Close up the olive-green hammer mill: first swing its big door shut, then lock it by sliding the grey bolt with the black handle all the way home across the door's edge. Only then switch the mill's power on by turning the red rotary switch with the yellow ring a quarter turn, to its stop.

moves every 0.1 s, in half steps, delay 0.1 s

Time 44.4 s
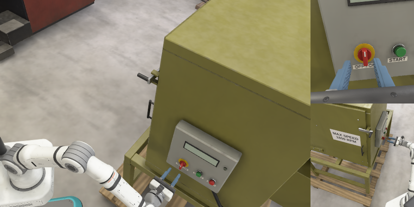C547 R557788405556501583583500444040e457729380

hold
R500498500500500500500
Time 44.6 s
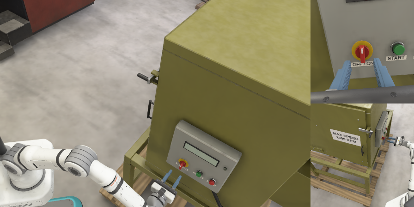C547 R558789404555500583583500445040e457730379

hold
hold
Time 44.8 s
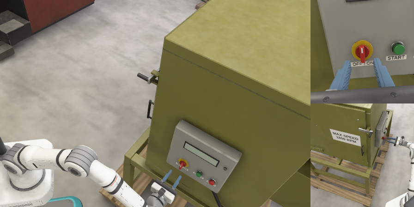C547 R558789404555500584584500445040e457730379

R508500514
R516500528
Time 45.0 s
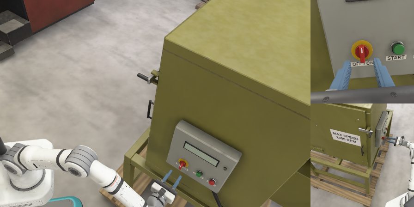C547 R558789404555500584584500445040e458730380

R522500536500498500500
R524500535500498500494
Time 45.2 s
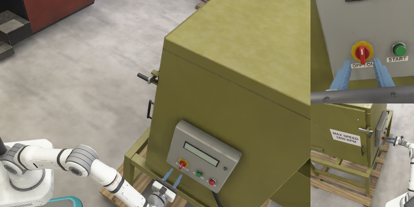C547 R560789408555500584584500445040e459731382

R521500532
R519500529
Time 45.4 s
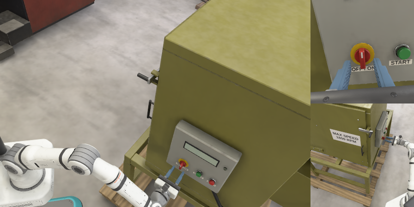C547 R563789411554500584584500446040e460732383

R516500526
R512500519
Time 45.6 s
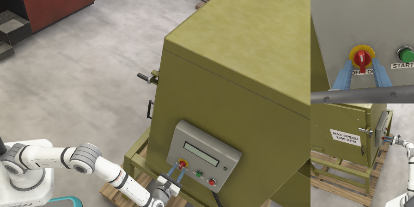C547 R565789414554500584584500446034e461733385

R507500510
hold
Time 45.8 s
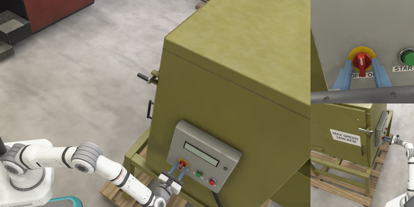C547 R566789416554500584584500446034e462733386

hold
R498498501500500500466
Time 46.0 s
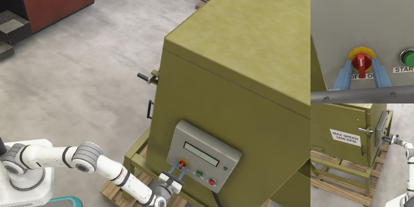C547 R566789416554500584584500446034e462733386

hold
hold
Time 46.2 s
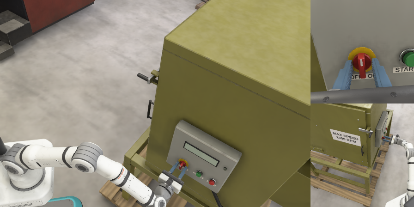C547 R566789416554500584584500446028e461733386

hold
hold
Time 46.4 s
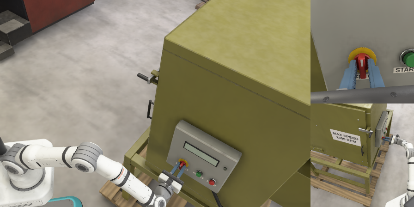C547 R566789416554500584584500446011e461733386

R500500500
hold
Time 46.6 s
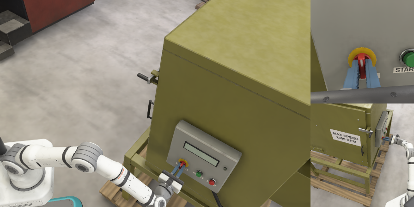C547 R566789416554500584584500446011e462733386

R500500500507500512500
R500500500518500527500
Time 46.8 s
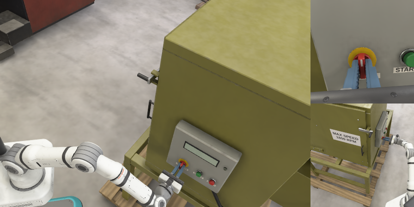C547 R566789416554500584584504446011e462733386

R500500500531500546500
R500500500540500561500
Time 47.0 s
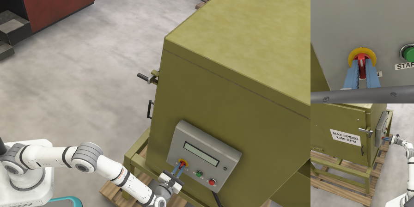C547 R566789416554500584582522447011e462733386

R500500500546500572500
R500500500549500577500
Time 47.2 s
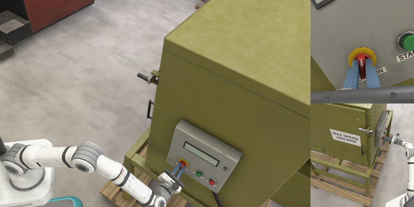C547 R566789416554500584573551453011e462733386

R500500500549500579500
R500500500549500577500
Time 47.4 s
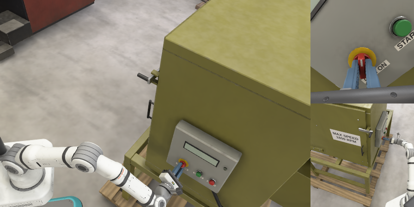C547 R566789416554500584554576465011e462733386

R500500500545500570500
R500500500540500563500
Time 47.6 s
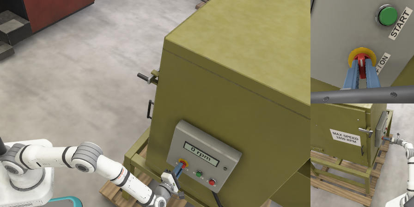C547 R566789416554500584532592479011e462733386

R500500500533500551500
R500500500526500541500
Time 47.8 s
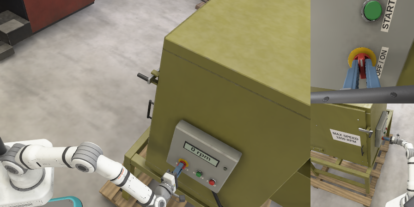C547 R566789416554500584513599492011e462733386

R500500500519500529500
R500500500512500519500
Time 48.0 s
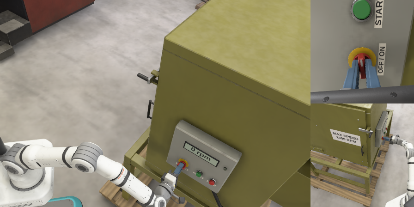C547 R566789416554500584501600499011e462733386

R500500500506500508500
hold
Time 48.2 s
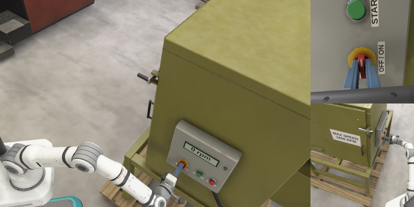C547 R566789416554500584499600500011e462733386

hold
R500500500503500503523
hold
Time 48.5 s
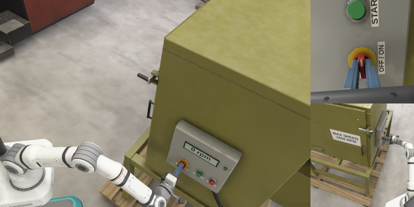C547 R566789416554500584499600501012e462733386

hold
hold
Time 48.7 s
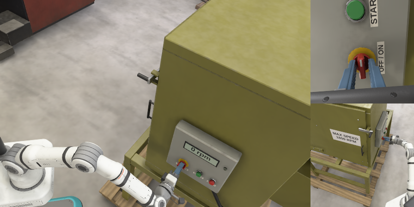C547 R566789416554500584498600502030e462733386

hold
hold
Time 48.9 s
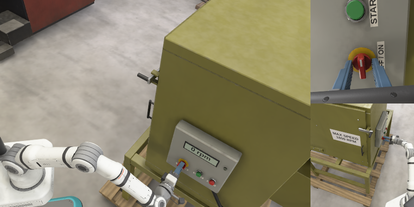C547 R566789416554500584498600502034e462733386

R494500492501500502508
R486500478
R478498464500500500519
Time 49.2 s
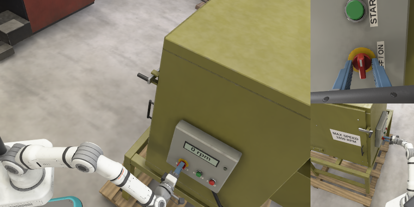C547 R565789415554500584497600502034e461733385

R472498455
R468498451500500500520
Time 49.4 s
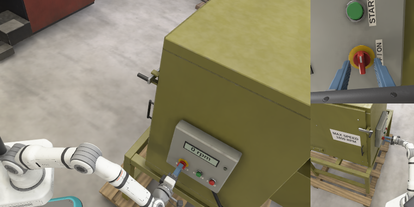C547 R563789411554500584497600502051e460732382

R466500447
R465500443500500500518
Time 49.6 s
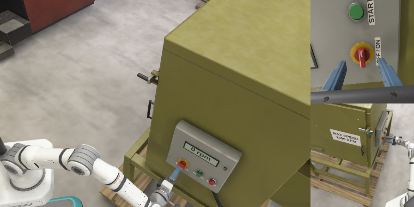C547 R559789406554500584497600502066e458730379

R465500443
R470500452500500500510
